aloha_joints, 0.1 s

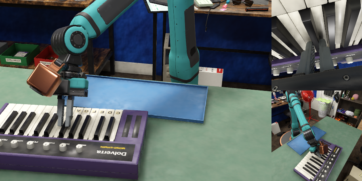R joints 18 4 105 24 45 -46, 771 -164 60, 53 13 -84, -24 97 0, 10. Camera 1556 345 660, -82 -31 -48, -35 94 -1
[0.316, 0.068, 1.824, 0.422, 0.786, -0.794, 0.09]

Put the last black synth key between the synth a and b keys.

[0.315, 0.068, 1.821, 0.409, 0.791, -0.786, 0.18]
